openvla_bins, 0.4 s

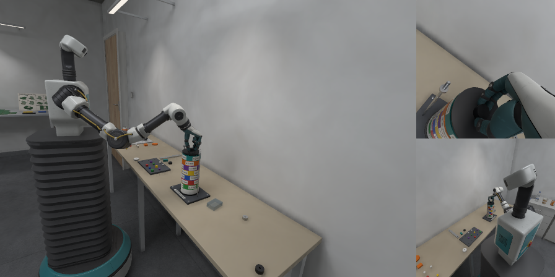R -88 54 1084, -7 96 26, 80 -10 60, 18, tips 15 29 124, 24 62 125, 7 61 125, -10 43 56, -22 42 51. Base. Camera 609, 7 -96 -26

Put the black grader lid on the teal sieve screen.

127 133 129 128 128 128 8 128 128 128 128 128 128 128 128 128 128 128 128 128 128 128 128 128 128
